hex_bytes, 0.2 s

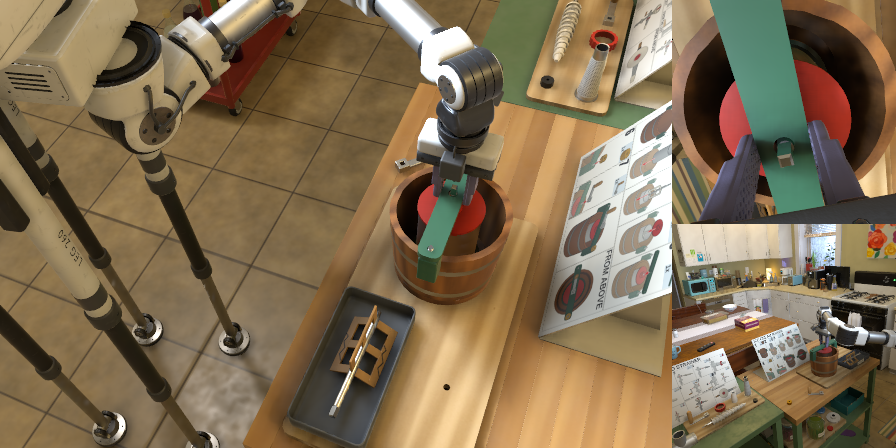R 138 773 618, 0 100 0, 92 0 -39, 36. Camera 987, -4 81 59, 100 5 0

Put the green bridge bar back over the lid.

7FD80282C800800800FF3
